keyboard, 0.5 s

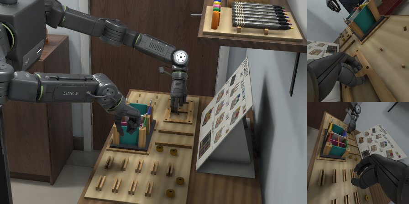R -56 708 1227, 0 100 0, 74 0 67, 16, tips 13 25 104, 20 54 105, 5 53 105, -8 33 55, -18 33 50. L 121 846 1667, 5 100 -1, 12 0 99, 18, tips 13 -24 104, 20 -54 105, 5 -55 105, -8 -34 54, -18 -33 49. Base. Camera 868, 2 44 90, 100 -4 0

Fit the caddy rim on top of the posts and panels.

L> a14 w3 j1 x15 thumb 0 -1 0 index 0 2 0 middle 0 1 0 ring 0 0 -1 little 0 0 -3
